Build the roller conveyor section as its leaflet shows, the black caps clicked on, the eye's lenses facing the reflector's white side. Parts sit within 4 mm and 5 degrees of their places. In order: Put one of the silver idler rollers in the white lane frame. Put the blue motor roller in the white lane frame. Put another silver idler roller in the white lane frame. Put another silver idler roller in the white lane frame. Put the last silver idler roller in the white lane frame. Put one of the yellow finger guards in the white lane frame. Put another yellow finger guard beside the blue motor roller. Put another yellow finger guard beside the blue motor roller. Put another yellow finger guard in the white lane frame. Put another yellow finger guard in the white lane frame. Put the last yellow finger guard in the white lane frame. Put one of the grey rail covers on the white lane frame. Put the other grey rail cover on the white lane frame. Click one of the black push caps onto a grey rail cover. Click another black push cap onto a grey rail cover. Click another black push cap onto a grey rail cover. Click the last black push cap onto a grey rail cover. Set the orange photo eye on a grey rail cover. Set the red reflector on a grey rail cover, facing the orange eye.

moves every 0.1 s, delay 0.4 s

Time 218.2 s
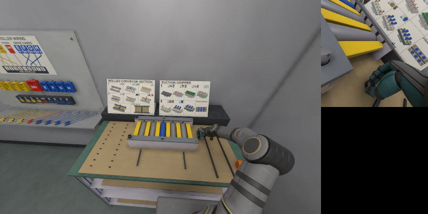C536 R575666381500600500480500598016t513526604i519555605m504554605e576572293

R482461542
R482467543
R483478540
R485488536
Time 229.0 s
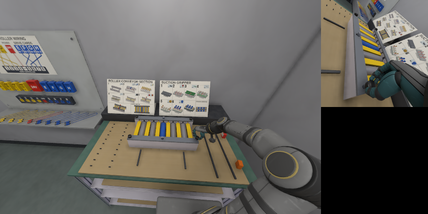C536 R560638361500600500434500575017t512525604i518553605m504555605e572555275

R500502500500500504500
R500503501500500505500
R500505501
R500506501
R500507500
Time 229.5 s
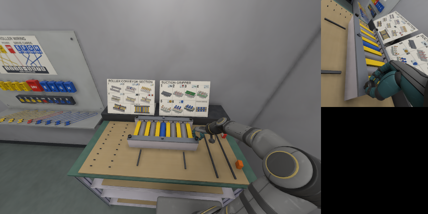C536 R560639361499600500433499575017t512525604i518553605m504555605e572555275

R500507500
R500506500
hold
hold
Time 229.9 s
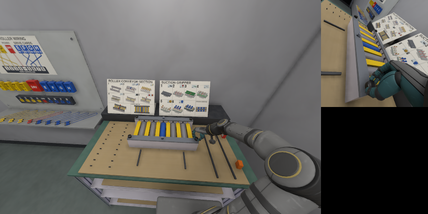C536 R559646360495600500433497574017t512525604i518553605m504555605e575562275

hold
R500502500
R501504500
R501507500
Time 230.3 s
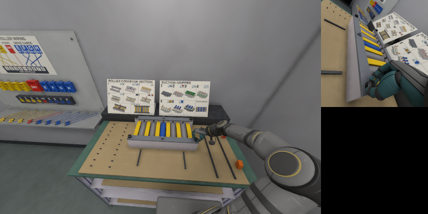C536 R559642361495600500433497575017t512525604i518553605m504555605e575557277

R501508501t504519494
R501509500
R501509500
hold
Rt502519493
R501500501
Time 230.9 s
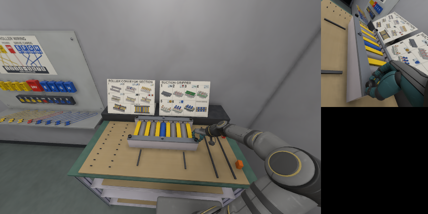C536 R559643362495600500433496575016t512525604i518552605m504554604e576558277

hold
hold
hold
hold
hold
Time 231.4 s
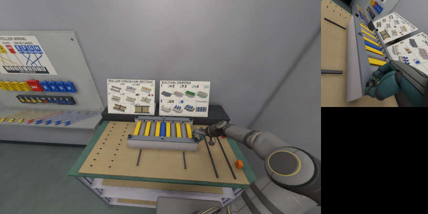C536 R559643362495600500433497574015t512525604i518552605m504554604e576558278

R501500500
R501499500
R501498501
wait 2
Rt501515496i500491497m500496499
Rt500505499i500497499m500499500
R501499500t500499500i500501500m500501500
Rt500499500i499501500m500501500
Rt500499500i499502500m500502500
Rt500498500i500502500m500502500
Rm500502500
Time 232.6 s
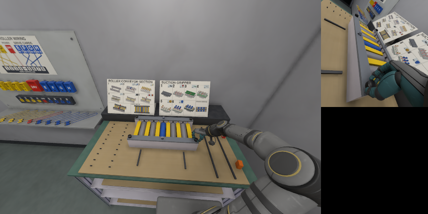C536 R559643361495600500433497575018t513524605i518554605m503555605e576557277

hold
R500498501t500498500i500501500m500501500
R501491500t500496500i500504500m500503500
R503483499500499500500
R514480493500497499500
R527483487500493499500i500502500m500502500
R542491480500490499500t500498500i500502500m500502500
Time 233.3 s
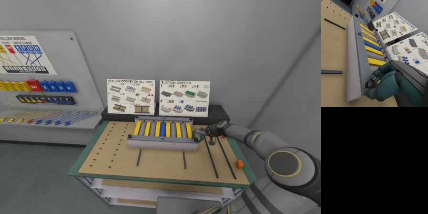C536 R560642361495600500433497575024t513521604i518557605m503558605e575557276

R551499476500487499500
R555506473500486499500
R557509473499486499500
R557512473499486499500
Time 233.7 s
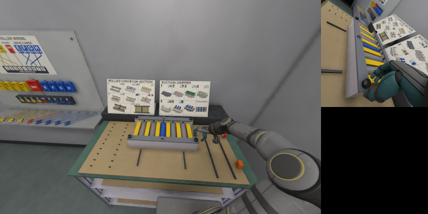C536 R563637359496600500431497572030t512518604i518561605m503561605e574555274

R557514473499486499500
R555516473500486499500
R555517473500486498500
R553519474500486498500
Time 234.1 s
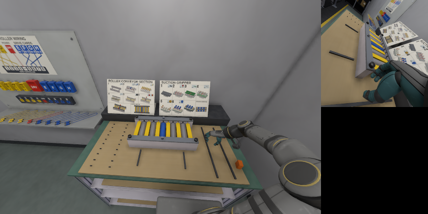C536 R584643348497600500419498559033t512516604i518562605m503562605e583566269

R551520475500487498500
R545520478500489499500
R538519482500491499500
R528518487500493499500
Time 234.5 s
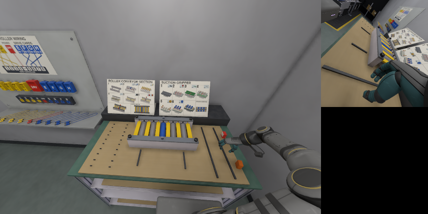C536 R601648340498600500411498546033t512516604i518562605m503562605e590572269

R519516491500495499500
R510511495500497499500
hold
hold
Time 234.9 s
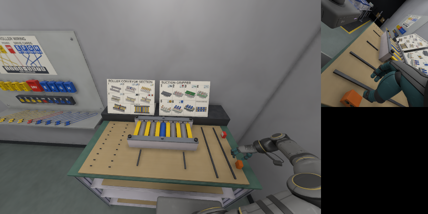C536 R619655331499600500405499532033t512516604i518562605m503562605e598584270

hold
hold
hold
R499500501
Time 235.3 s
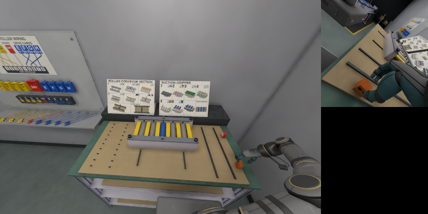C536 R622659330500600500404500528033t512516604i518562605m503562605e599586271

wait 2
R499509501
R499517501500499500500t500503500i500497500m500497500
R499523501t501505500m500499500
R499521501t500502500m500498500
R499514500t500505499i500497499m500498499
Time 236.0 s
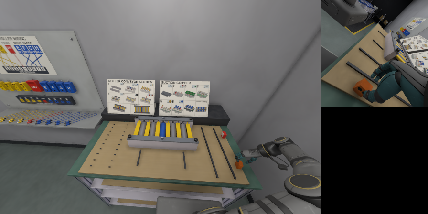C536 R622659330500600500404500529033t512516604i518562605m503562605e599586271

Rt500499500i499500500m500499500
Rt500499500
Rt500501500i500499500m500498500
Rt500504500i500495500m500496500
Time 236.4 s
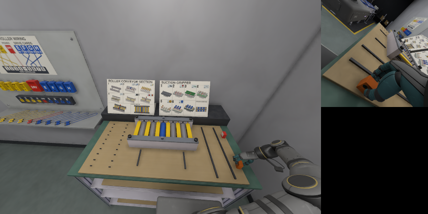C536 R622666330500600500404500528028t513520604i518560605m503561605e600589271

Rm500495500
Rt500504500i500496500m500496500
Rt500499500i500495500m500496500
Rt500499500i500499500m501500500
Rt500506499i500496499m500499500
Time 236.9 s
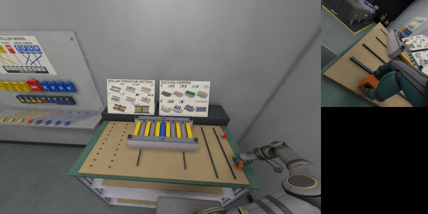C536 R622667330500600500404500528022t513522604i518557605m503557605e601590272

Rt501514497i500494498m500498499
Rt502518495i500491497m500495498
Rt502516495
Rt502516495i499489497m500493498
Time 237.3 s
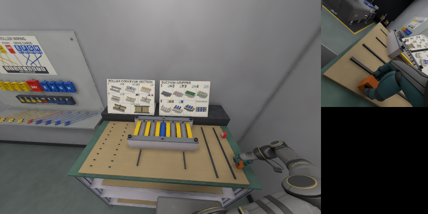C536 R622667330500600500404500528021t513521605i518554606m504555605e601590272

hold
hold
R500491501m500494498
R498482502500501500500
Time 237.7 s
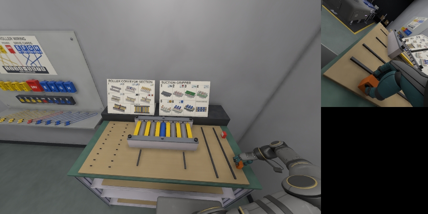C536 R622667330500600500404500528017t513525604i518554605m504555605e601590272

R492472507500503500500
R483467512500506500500
R471465522500510500500
R461465529500513500500
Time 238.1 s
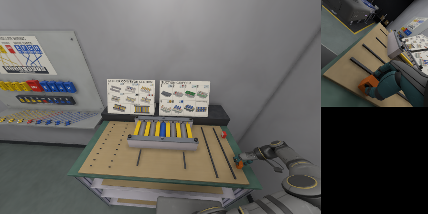C536 R622666330500600500404500528017t513524604i517554606m503554605e600590271

R453468535500516500500
R449471537500517501500
R447475538500518501500
R447478539500518501500
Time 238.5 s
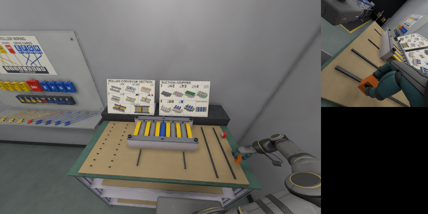C536 R615655335501600500406500535017t513524604i517554606m503554605e597582270

R446480540500518500500
R446482540500518500500
R445483540501519500500
R445485541501519500500
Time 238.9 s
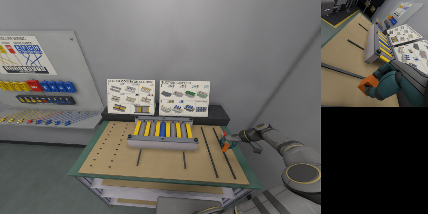C536 R596644349500600500417501556017t513524604i517554606m503554605e586570272

R445486541501519500500
R445487541500518500500
R445488541501519500500t500516495i500489496
R445489541501519500500
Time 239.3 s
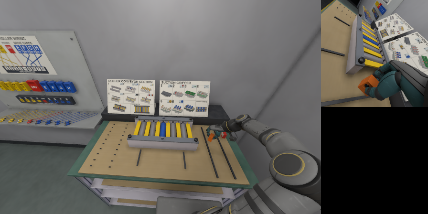C536 R579639361500600499430501571017t513524604i517554606m503554605e579565275

R445491541501519500500
R445492542501519500500
R444493542501519500500
R444494542501519500500
